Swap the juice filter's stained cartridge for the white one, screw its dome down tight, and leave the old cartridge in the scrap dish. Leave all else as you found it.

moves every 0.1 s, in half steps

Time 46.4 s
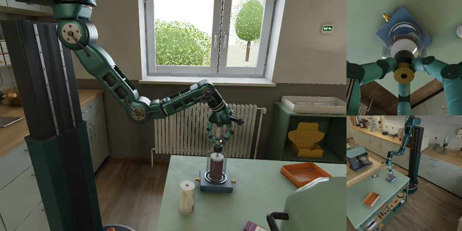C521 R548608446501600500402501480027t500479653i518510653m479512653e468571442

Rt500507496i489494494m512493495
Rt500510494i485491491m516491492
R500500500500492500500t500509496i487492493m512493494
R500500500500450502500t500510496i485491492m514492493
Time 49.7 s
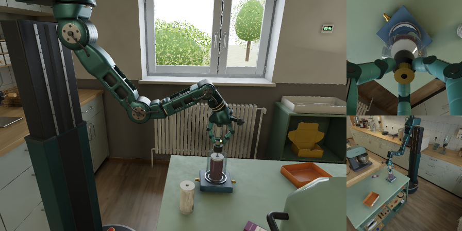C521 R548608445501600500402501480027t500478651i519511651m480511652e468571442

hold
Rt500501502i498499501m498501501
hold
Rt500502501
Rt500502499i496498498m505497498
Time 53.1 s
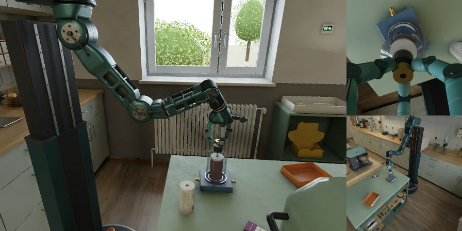C521 R548608445500600500409500459027t500477651i518510651m481511651e469570441

R502500502500550498500
hold
hold
hold
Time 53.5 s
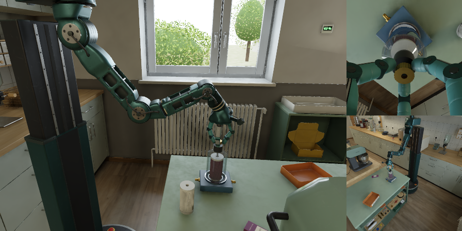C521 R548608445501600500402501481027t500478651i518510651m481511651e468571442

Rt500502501i498499501m498501501
hold
Rt500503501m498501501
Rt500503499i495497498m506497498
Rt500508496i489493494m513493495
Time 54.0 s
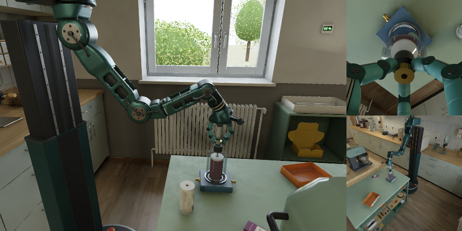C521 R548608445501600500402501480025t500480652i517510652m480512652e468571442

Rt500507496m512493495
R498500500500474502500t500509496i487493493m512493494
R498500500500426502500t500510494i485491491m514492492
R498500500500388502500t500512494i484490490m515491492
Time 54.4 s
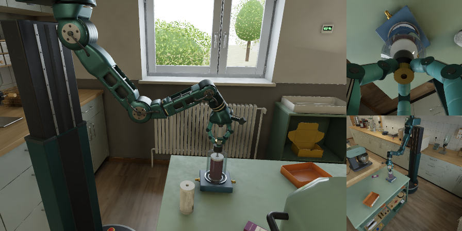C521 R548608446500600499409500459022t500481651i516509651m482510651e469570441

R498500498502376500500t500514493i482489489m517490490
R498498498502374500500t500516492i480488487m519489489
R498498498502372500500t500518491i478487485m522487487
R500498498500372500500i478486485
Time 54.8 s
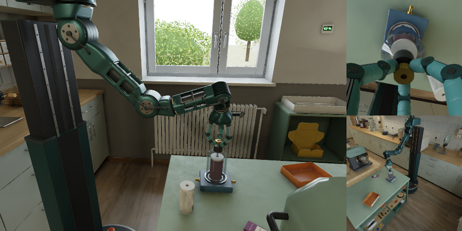C521 R548608446501600499475500403021t500481651i515509651m483510651e479561436

R500498498500374502500
R498498498502400502500
R498498498502448502500
Rt500515492i481488488m519489489
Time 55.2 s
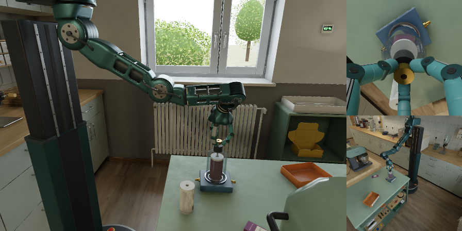C521 R548608446500600501541501409021t500481651i515509651m483510651e489547436

Rt500512494i484490491m515491492
Rt500514493i482488489m518489490
Rt500507497i490494495m509494496
R500498496500502500500t500501500i499500500m501500500
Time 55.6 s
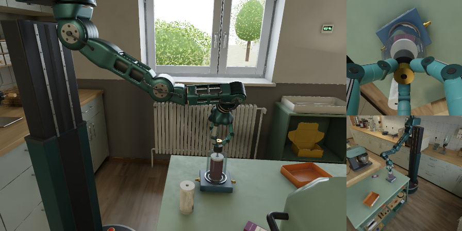C521 R548608446500600501541500409021t500481651i516509651m483510651e490547436

R500498496500506500500t500499500i501500500m499500500
R498498498500512500500t500499500i501501500m499501500
R500500498498538500500t500499499m499501499
R500500498498578500500i500500499
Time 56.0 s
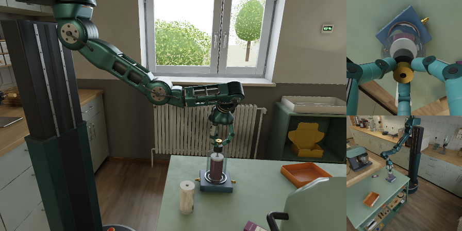C521 R548608445500600500523500403027t500477652i518510652m481511651e488550435

R498502498500608500500
R498500500502620500500
R498500502500620500500m501500500
R498500502500620500500t500502499
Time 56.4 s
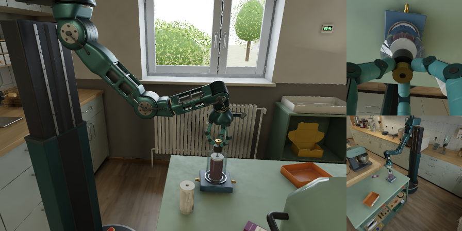C521 R548608445500600500442500418027t500478651i517510651m481511651e476564437

R498502502500620498500
R500500502500620498500
R500500502500594498500t500501500
R500498502500550498500
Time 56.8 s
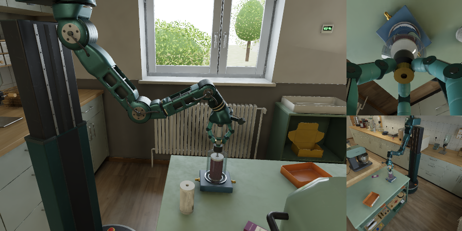C521 R548608445501600500403501474026t500478651i518510651m481511651e468570442

R500500500
hold
hold
Rt500502502i503502502m497502502
hold
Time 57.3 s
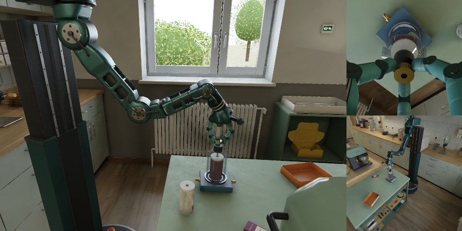C521 R548607445501600500402501480027t500479651i519511651m480512651e468571442

Rt500502501i502501501
Rt500505497i490494496m509495496
Rt500513493i480489490m520489490
Rt500519489i475486484m525485484
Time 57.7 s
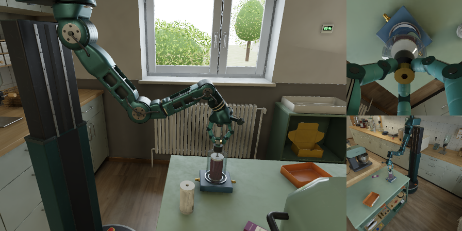C521 R548608445501600500402501480023t500481652i516509651m481511651e468571442

Ri478487485m523487486
Ri479488486
R498498500500474502500t500517491
R498498500500426502500
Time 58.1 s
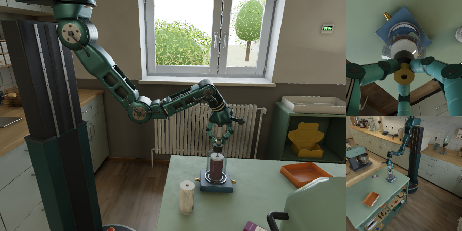C521 R548608445500600500405500468021t500482651i515509650m482510651e468570442

R498500500500388500500
R498500500500374500500
R498498498500372500500
R498500498502372500500
